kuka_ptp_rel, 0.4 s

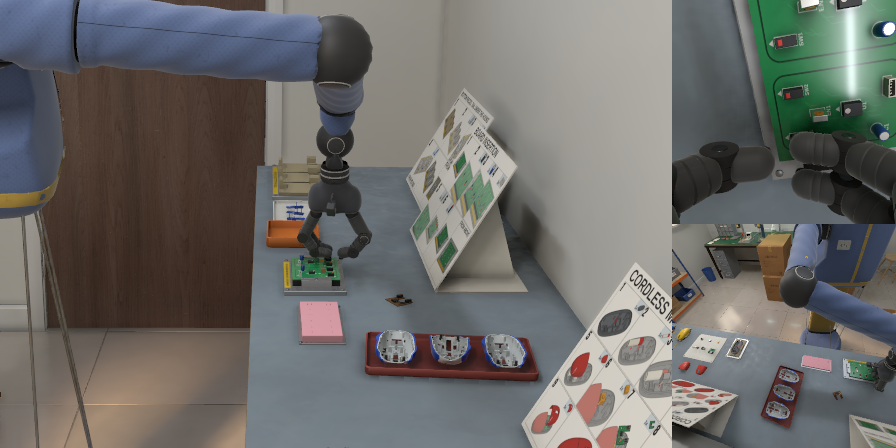R joints 88 7 -109 91 -63 -4 12, 718 170 809, 4 13 -99, -95 32 0, 10, tips 0 -18 158, 15 13 154, -15 17 160. Torso joints 739. Base. Camera 328 -2058 1554, 17 94 -29, 99 -17 2

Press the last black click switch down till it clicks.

PTP_REL {A1 0.81, A2 0.72, A3 0.47, A4 1.23, A5 -0.27, A6 -0.12, A7 0.46}
GRIP(46.0)
SET_thumb({thumb_x 0.0, thumb_y -13.5, thumb_z 0.6})
SET_index({index_x 0.0, index_y 24.9, index_z 2.1})
SET_middle({middle_x 0.0, middle_y 13.3, middle_z 0.1})
SET_torso({t1 4.4})
